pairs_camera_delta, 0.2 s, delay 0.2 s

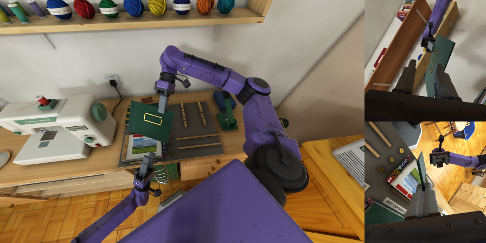R -88 -51 537, -22 94 28, -24 22 -94, 3. L -144 156 535, 27 -94 -19, 27 -11 96, 36. Base. Head -31 54. Camera 1426, 0 -59 -81

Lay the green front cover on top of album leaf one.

R: position x=-25 y=+28 z=-31 rotation rx=-6.1 ry=+1.3 rz=+3.6 grip=-3 | L: position x=+8 y=-28 z=-5 | base forward=+0 left=+0 turn_left=+0.0
